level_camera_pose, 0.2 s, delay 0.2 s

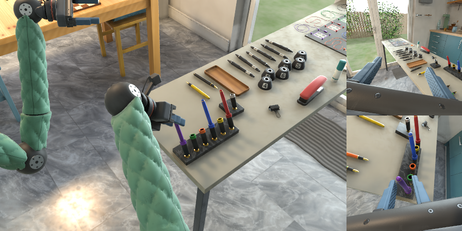R 9 640 621, 61 71 35, 78 -47 -42, 33. L -261 477 986, 98 9 20, 18 23 -96, 92. Camera 762, 0 70 71, 100 0 0
R502660405561571535578453458033 L435619496598509520518523404092

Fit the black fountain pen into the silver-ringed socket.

R496646391561571535578453458063 L456629496597523504498524403063
